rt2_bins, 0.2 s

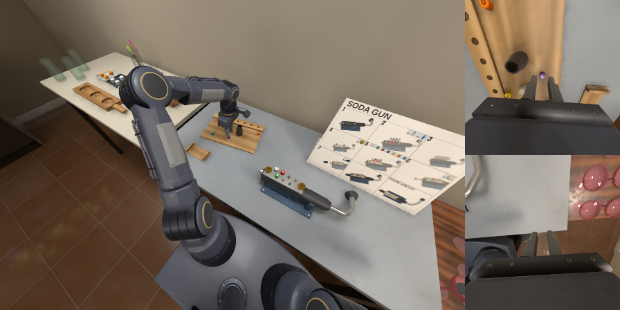R 267 -420 183, 0 0 -100, -1 -100 0, 20. L 485 349 53, 0 0 -100, -100 -4 0, 22. Base. Head 33 54. Camera 33 39 620, 49 31 -81, 54 -84 0

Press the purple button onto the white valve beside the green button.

0 128 128 128 128 128 128 208 129 129 122 128 129 127 203 128 128 128 128 128
